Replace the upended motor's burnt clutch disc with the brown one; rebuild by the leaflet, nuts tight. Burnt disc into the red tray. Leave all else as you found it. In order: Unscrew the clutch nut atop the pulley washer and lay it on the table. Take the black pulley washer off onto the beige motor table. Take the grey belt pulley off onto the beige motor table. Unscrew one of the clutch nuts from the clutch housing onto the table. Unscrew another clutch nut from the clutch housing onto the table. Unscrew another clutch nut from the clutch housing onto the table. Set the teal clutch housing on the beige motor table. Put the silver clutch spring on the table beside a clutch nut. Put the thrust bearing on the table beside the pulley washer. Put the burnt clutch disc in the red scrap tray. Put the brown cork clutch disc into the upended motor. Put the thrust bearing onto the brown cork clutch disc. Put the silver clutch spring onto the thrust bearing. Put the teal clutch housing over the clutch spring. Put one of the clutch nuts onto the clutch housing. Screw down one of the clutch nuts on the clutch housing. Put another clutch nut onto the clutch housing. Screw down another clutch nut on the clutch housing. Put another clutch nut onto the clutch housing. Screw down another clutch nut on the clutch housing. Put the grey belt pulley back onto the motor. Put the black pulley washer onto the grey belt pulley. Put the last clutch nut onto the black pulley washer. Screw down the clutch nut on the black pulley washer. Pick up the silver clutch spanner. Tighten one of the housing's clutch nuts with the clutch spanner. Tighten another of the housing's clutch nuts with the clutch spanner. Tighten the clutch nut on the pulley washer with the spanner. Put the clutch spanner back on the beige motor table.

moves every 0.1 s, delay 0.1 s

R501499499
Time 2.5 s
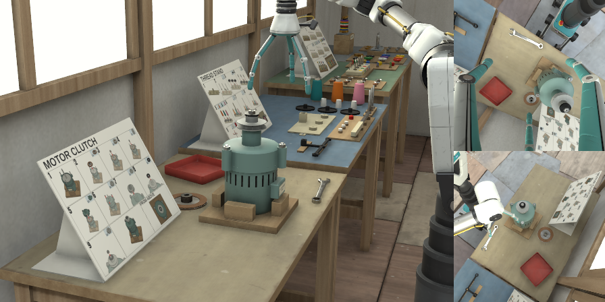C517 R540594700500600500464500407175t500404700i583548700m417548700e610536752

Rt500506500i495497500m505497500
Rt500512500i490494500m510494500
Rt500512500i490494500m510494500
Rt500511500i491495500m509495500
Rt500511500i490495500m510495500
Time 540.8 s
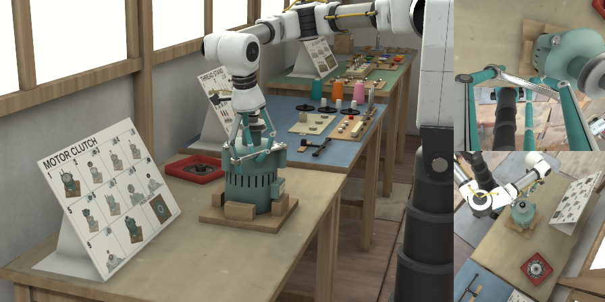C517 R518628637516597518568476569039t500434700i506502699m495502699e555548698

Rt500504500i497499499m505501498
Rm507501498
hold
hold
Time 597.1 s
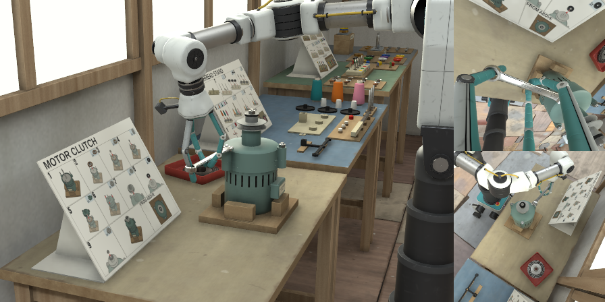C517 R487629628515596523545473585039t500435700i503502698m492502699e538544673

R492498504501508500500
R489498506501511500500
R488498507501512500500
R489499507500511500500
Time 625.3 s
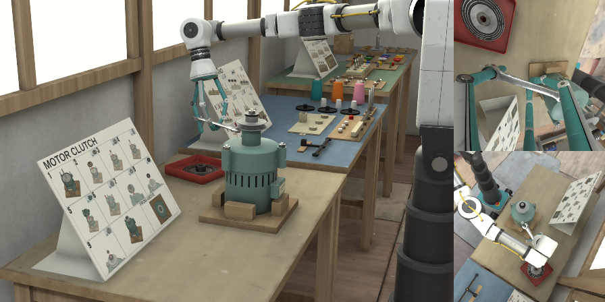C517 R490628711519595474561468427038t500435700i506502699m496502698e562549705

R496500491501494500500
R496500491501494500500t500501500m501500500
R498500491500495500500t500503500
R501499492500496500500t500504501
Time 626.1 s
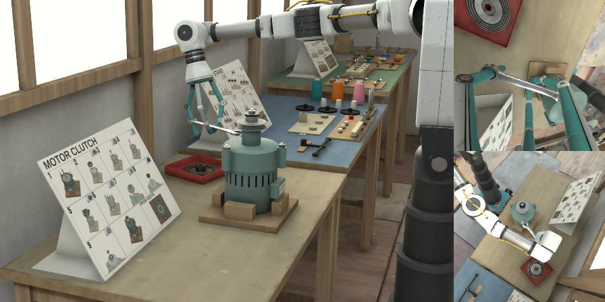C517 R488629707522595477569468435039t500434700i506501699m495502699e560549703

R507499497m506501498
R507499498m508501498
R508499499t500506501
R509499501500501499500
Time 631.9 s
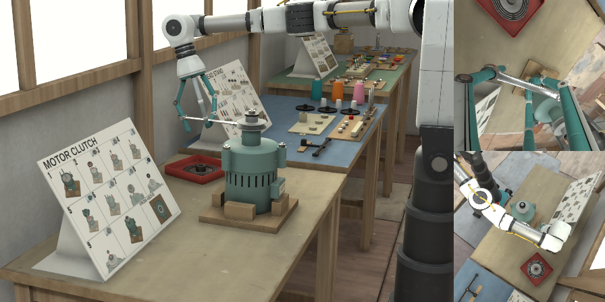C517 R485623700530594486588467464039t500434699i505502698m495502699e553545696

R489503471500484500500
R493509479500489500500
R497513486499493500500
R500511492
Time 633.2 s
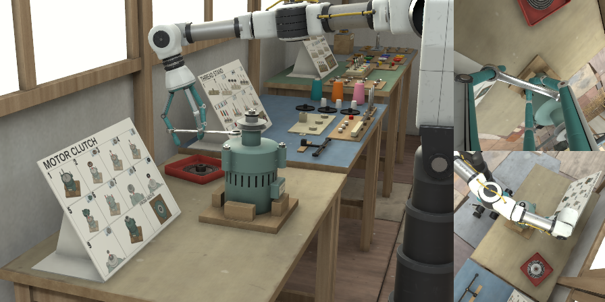C517 R480628689532594493594467488039t500434699i505502698m495502699e546547687

R502501490500494500500
R504500492501495500500
R506499494501496500500
R507499497
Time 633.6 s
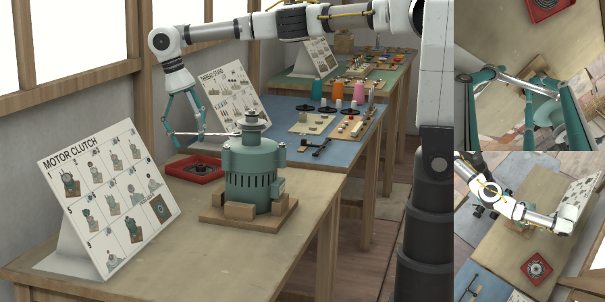C517 R481629686533594496594467495039t500434699i505502698m495502699e546547687

R507498498
R506498500
R505498501
R503499502
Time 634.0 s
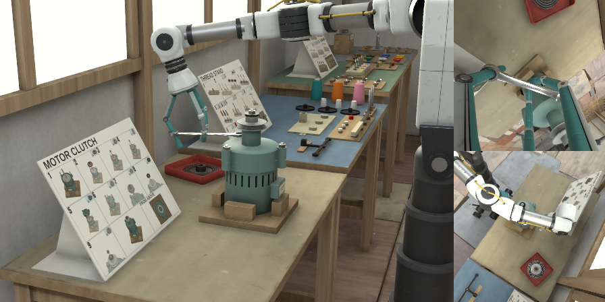C517 R482629686533594497594467496039t500434699i505502698m495502699e548547689

R502499502
R502499504500501500500
R503498506500502500500
R503498507500504500500m505500499
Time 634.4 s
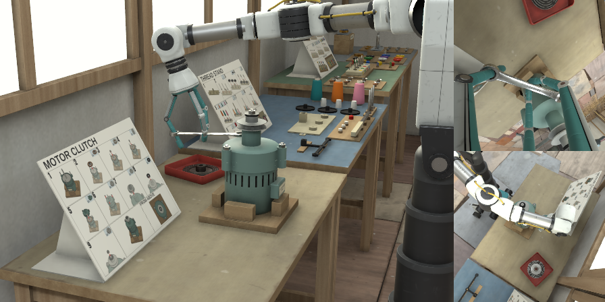C517 R483629688533594497594467495039t500434699i505502698m494502699e548547690

R503498507500505500500m508500498
R505499506500506500500m508501498
R506499506500507500500
hold
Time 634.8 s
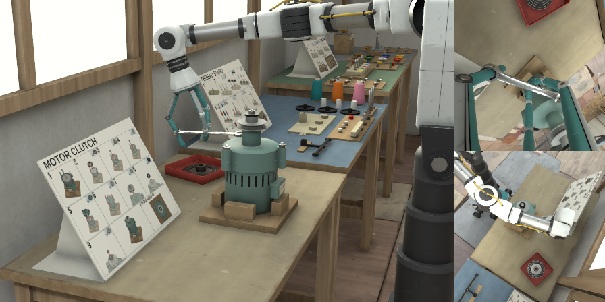C517 R484629690533594494594467489039t500434699i505502698m494502699e549547691

R503498501
hold
hold
R505498500500502500500
R507498501500503500500
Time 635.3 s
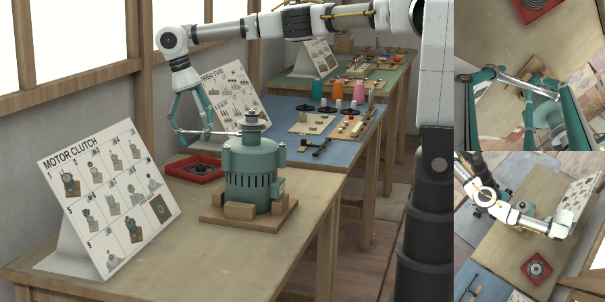C517 R484629691532594493593467486039t500434699i505502698m494502699e550547693

R509498502500504500500
R508498502500504500500
R506498506500507500500
R506499510500512500500
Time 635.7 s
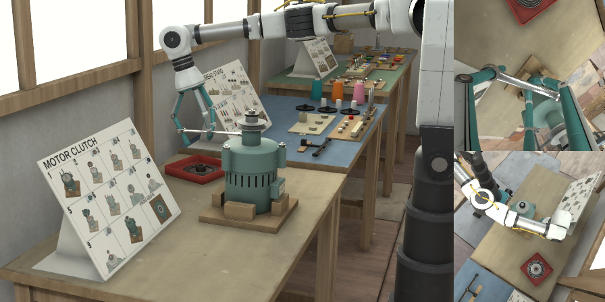C517 R487629692532594492593467481039t500434699i505502698m495503699e553548696

R507499516500517500500
R509499518500520500500
R510498519500522500500
R512498519500523500500
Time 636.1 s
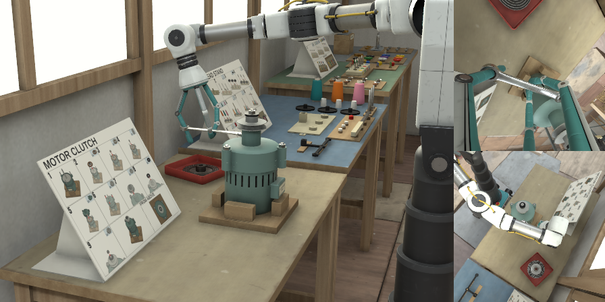C517 R488629697530594486588467465039t500434699i505502698m495502699e556548699

R514499519500523500500
R515499518500523500500
R516498516500523500500
R517498515500523500500
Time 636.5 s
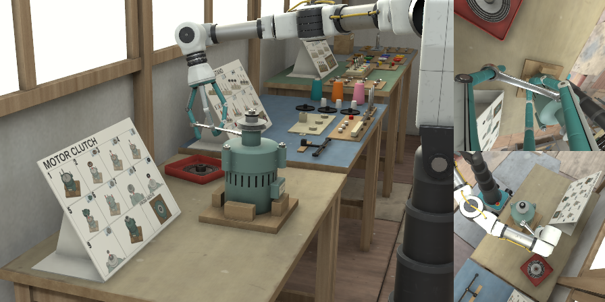C517 R492629703525594478574467441039t500434699i505502698m495502699e563549705

R519498514500523500500
R520499514500523499500
R521498512500524499500
R522499511500524500500
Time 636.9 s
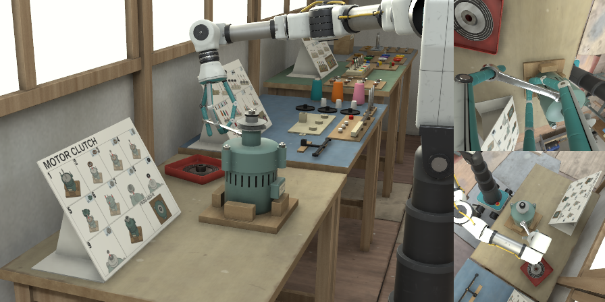C517 R496629708519594473558467425039t500434699i505502698m495502699e573550713

R523499510500524500500
R524498508500524500500e537498519
R525498506500524500500
R526499505500524499500
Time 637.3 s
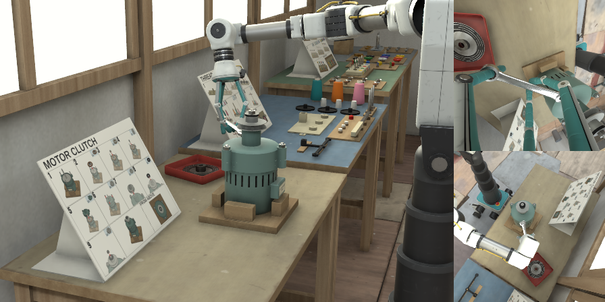C517 R504629712509595469531467411039t500434699i505502698m495502699e585550720

R526499503499524499500
R526499501499524500500m503499499
R526499499499525500500m504499498
R527499498500525500500m505499498
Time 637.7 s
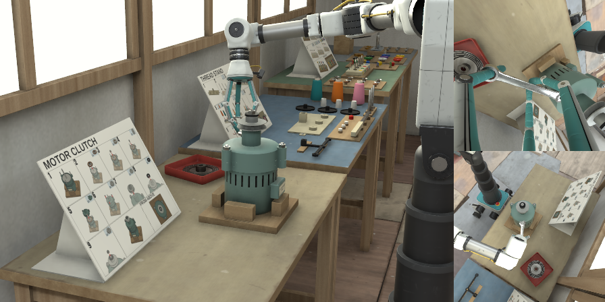C517 R511629713501595467505467406039t500434699i505502698m495502699e599549725

R527498496500525500500m507500498
R526499494500524500500m508500498
R524499493499522500500
R520499493499518499500
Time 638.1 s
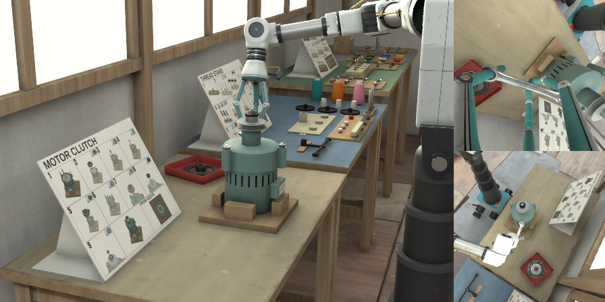C517 R518629713491595469478468408039t500434699i505502698m495502699e613547728

R514499494499512499500
hold
hold
R505499497
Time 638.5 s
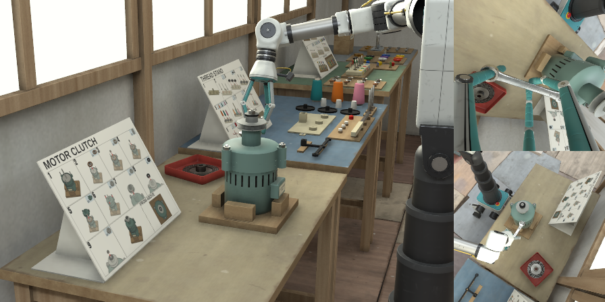C517 R522629712487595470465467412039t500434699i505502698m495502699e620546729

hold
R506499497500503500500
R509499496500507500500
R512499494500511500500
R514499493500512500500
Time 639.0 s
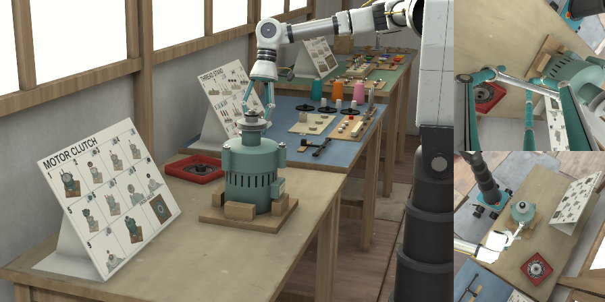C517 R522629712487595470463467413039t500434699i505502698m495502699e621546729

R513499493499511500500
R510499494499508500500
R508499495
hold
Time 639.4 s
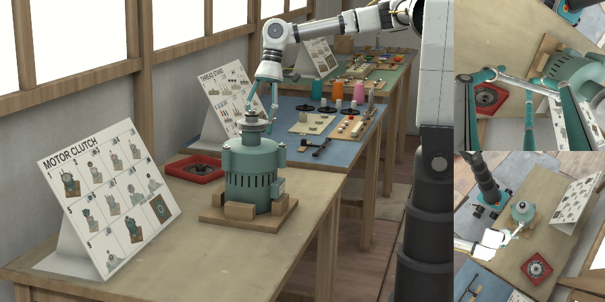C517 R525629711484595471455467417039t500434699i505502698m495502699e625545730

hold
hold
R509499494500507500500
R512499492500511500500
R514499491500512500500
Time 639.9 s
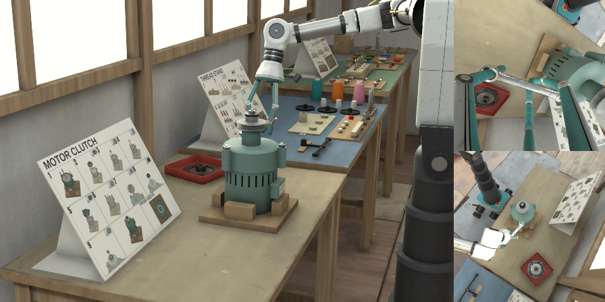C517 R525629710484594471453467418039t500434699i505502698m495502699e626544730

R512499491500511500500m502499499
R510499493
R507499494m503500499
R506499495499504500500m505500498
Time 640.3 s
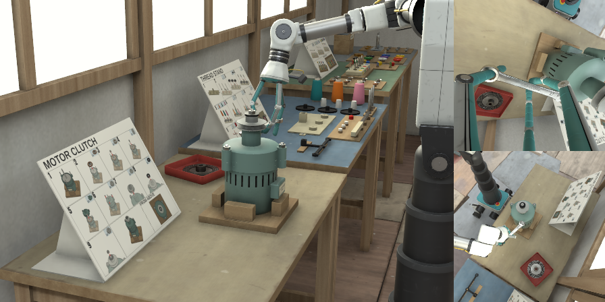C517 R528629709481595474445468423039t500435699i505502698m494502699e630543730

Rm506500498
Rm507501498
hold
R508499493500507500500
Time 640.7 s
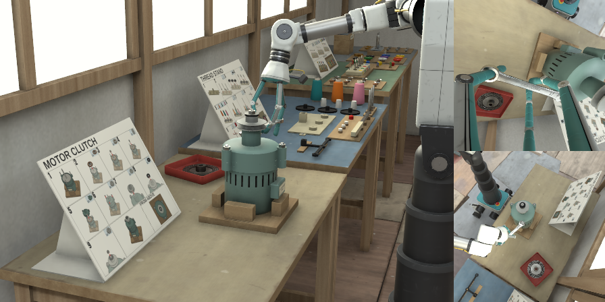C517 R528629709480594474444467424039t500435699i505502698m495503699e630543730

R511499490500511500500
R513499489500513500500
R512499489500512500500
R509499491
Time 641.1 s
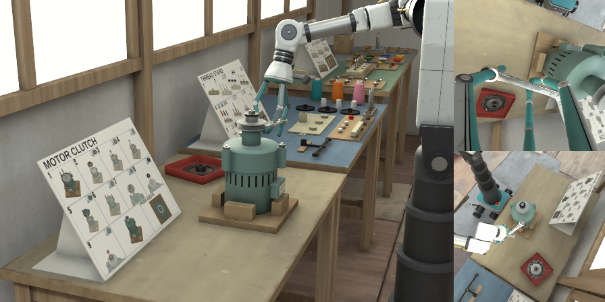C517 R529629708478595476437467429039t500435699i505502698m495503699e633542730

R508499492499506500500
Rm502498499
Rm503498498
hold
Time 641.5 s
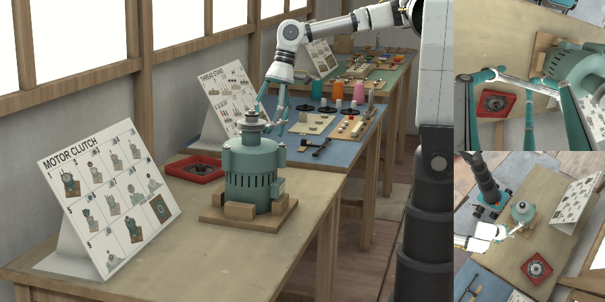C517 R530629707477594476436467430039t500434700i506502698m495502699e634542729

R508500492i495499499
R511500489500510500500i494500499
R514500487500513500500i494501499
R514499486499513500500
Ri495499498
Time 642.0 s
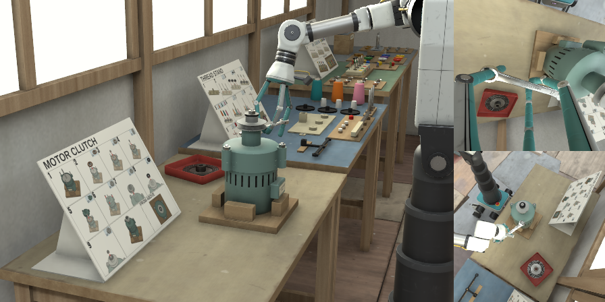C517 R529629707476594478434467432039t500434700i506502699m495501698e635541729

Ri494500498
R514500486499510499500i495500499
hold
Rm503499499
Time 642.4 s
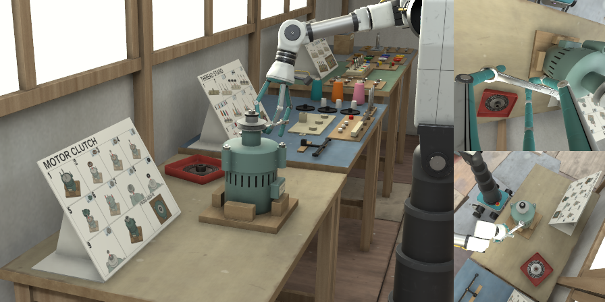C517 R529629707476594477434467432039t500433700i506502699m495501698e635541729

R513500488499510499500t500501500m503499498
R510500491499505499500
R505500495499500499500
R501500499499495500500
R497499503499493500500
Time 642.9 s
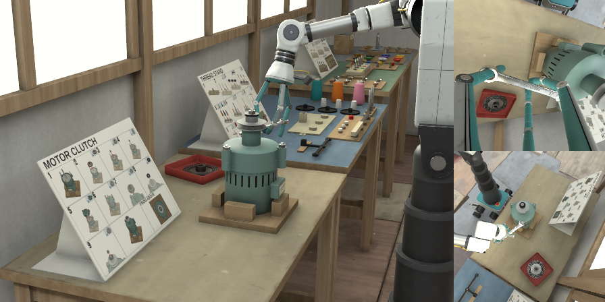C517 R530629707478595476437468429040t500433700i504502699m493501698e634542729

R496500505500494500500t500501500
R497500507500497501500
R500500509500499501500
R503499511
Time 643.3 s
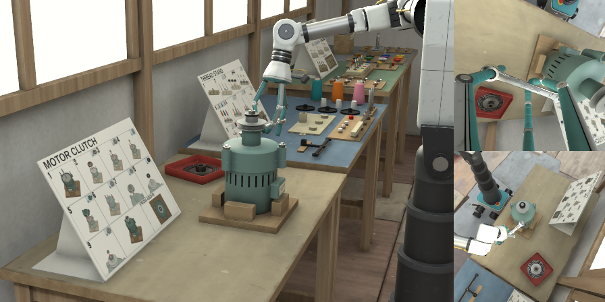C517 R529629708481595474444467424039t500433700i503502699m492501698e631543729

R505497513m504498498
R506496513
R504496509
R502497504i496500499
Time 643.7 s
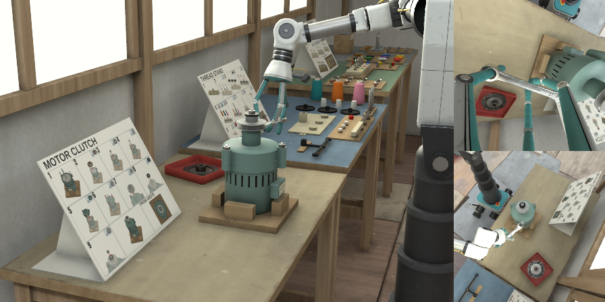C517 R530629713480594473444467424039t500433700i504502699m493500698e632543729

Rm503499499
hold
R501498498
R500496498500499500500
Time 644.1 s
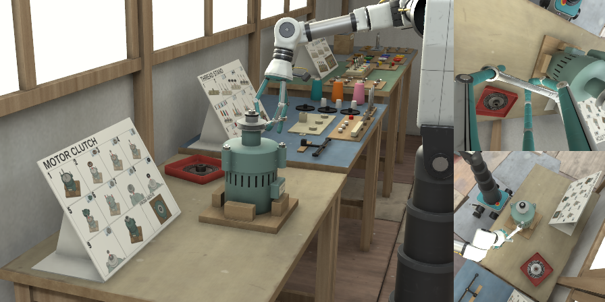C517 R531628715480594473444467424039t500433700i504502699m493500698e633542730

R498489499500496500500
R494481499500492500500
R489476498500487500500
R484476497500482500500
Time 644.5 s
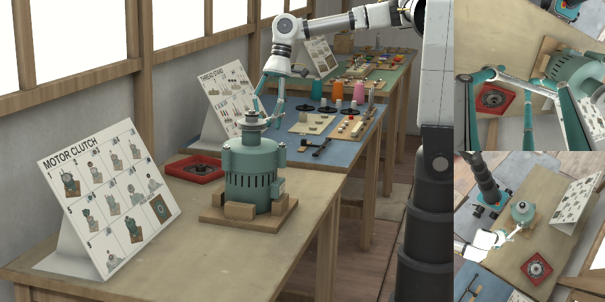C517 R529624715482594472449467421039t500433700i504502699m493500698e632542730

R480478497500479500500e466501500
R478480496500478500500e464503498
R478481495500477500500e461502497
R478482494501477500500
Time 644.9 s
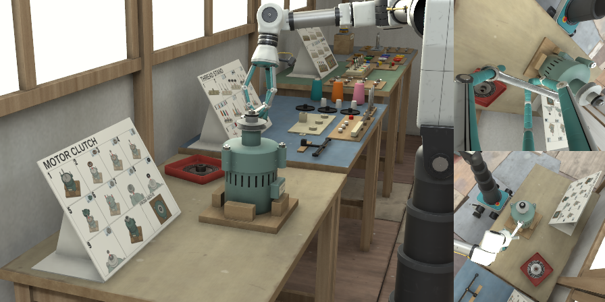C517 R523617714489594468470467411039t500433700i503502699m493500698e621543730

R478483493501477500500
R477482491501477500500
R477483488500477500500
R477484487500477500500
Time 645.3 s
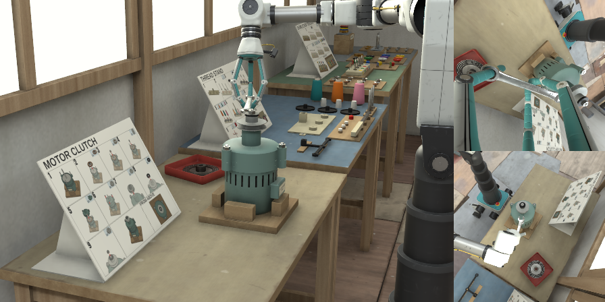C517 R515612712499594467497467406039t500433700i503502699m493500698e607544728

R478485485500477500500
R478486484501477500500
R478487482501477500500
R478488481501477500500
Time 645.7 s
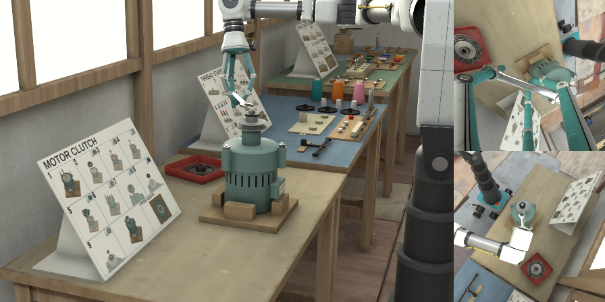C517 R507607707508594468524467409039t500433700i503502699m493500698e592543724

R479489479501477500500
R480490478501477500500
R481491477501477500500
R482492475500477500500
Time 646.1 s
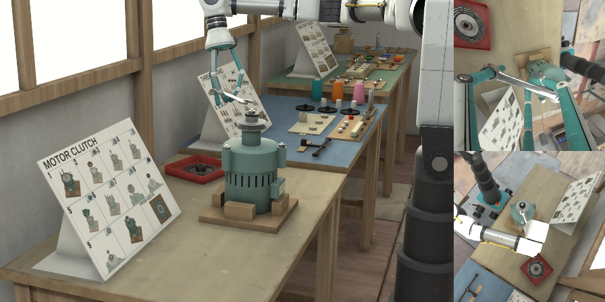C517 R500604701517594472548467419039t500433700i503502699m493500698e578541718

R483494474500477500500
R483495473500477500500
R484494473501477500500
R484495472501477500500
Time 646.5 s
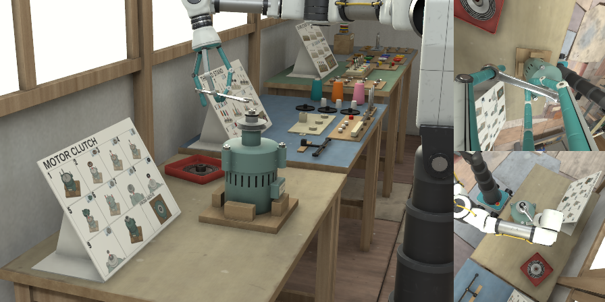C517 R494602692525594478569467436039t500433700i503502699m493500698e567539710

R486495471501477500500
R487495470500477500500
R489496469500477500500e478492477
R492498467500477500500e481489479
